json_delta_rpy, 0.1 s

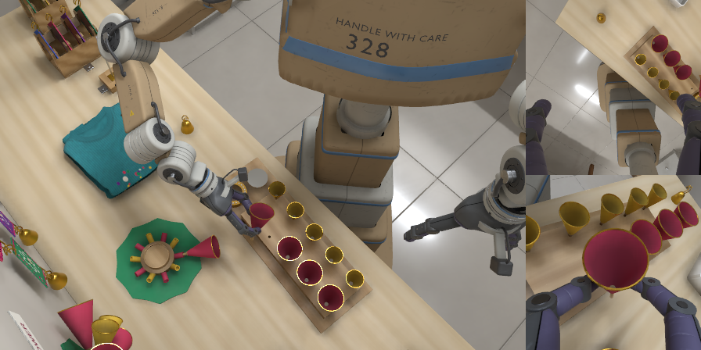R 290 -233 115, 22 69 -69, 92 10 39, 20, tips 0 -19 145, 0 18 146. L 399 91 426, 0 0 -100, 0 -100 0, 126, tips 0 75 146, 0 -74 147. Base. Camera 658 -201 1130, -43 -2 -90, -9 100 2

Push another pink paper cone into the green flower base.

{"right": {"position": {"x": 2.0, "y": -20.2, "z": 0.9}, "rotation": {"roll": -5.7, "pitch": -5.7, "yaw": 5.6}, "grip": 0.04}}
